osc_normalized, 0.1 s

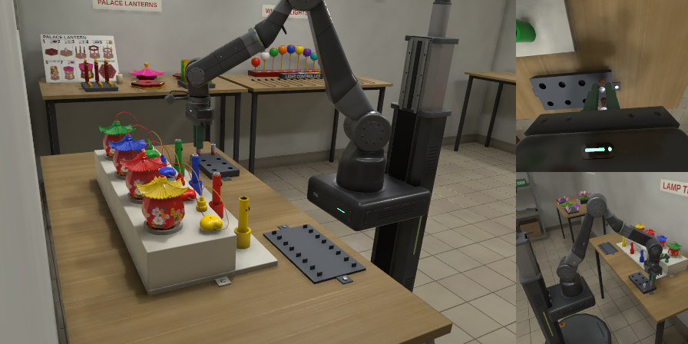R 490 -276 60, 0 0 -100, -2 -100 0, 13. Base. Camera 977 973 460, -46 -82 -34, -88 48 5

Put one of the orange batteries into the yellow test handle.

[0.001, 0.016, 0.057, 0.004, -0.005, 0.000, 0.99, 0.000, 0.000, 0.000]
